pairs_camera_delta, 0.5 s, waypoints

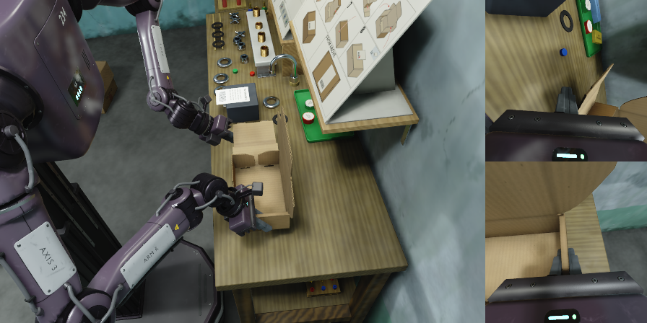R 60 161 943, 64 47 60, 5 76 -65, 9. L -5 -62 1155, 81 35 48, 57 -24 -79, 0. Base. Camera 916, -8 -63 -77

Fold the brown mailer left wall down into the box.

R: position x=+3 y=+32 z=+39 rotation rx=-0.9 ry=-0.3 rz=-0.4 grip=-3 | L: position x=+4 y=+44 z=-42 rotation rx=-17.8 ry=-7.9 rz=-10.7 grip=+40 | base forward=+0 left=+0 turn_left=+0.0
